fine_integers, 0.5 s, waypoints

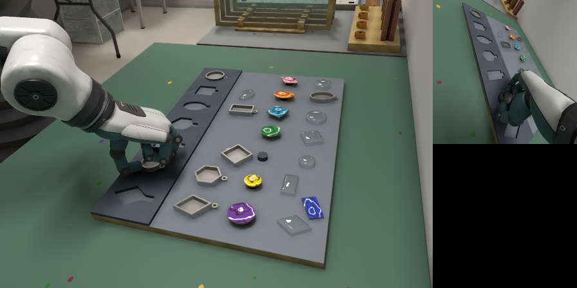R 378 -469 15, 0 0 -100, 96 26 0, 15, tips 17 26 106, 17 68 108, 6 45 64, -10 42 57, -22 41 53. Base. Camera 414 -938 380, 12 80 -59, 98 -20 -8
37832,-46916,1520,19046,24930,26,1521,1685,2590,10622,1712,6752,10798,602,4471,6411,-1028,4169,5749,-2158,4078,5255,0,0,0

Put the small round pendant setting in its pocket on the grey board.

37582,-46779,1157,19033,24917,25,1197,1747,2735,10624,1765,6541,10736,603,4427,6436,-1049,4193,5720,-2104,4038,5310,-7,3,2
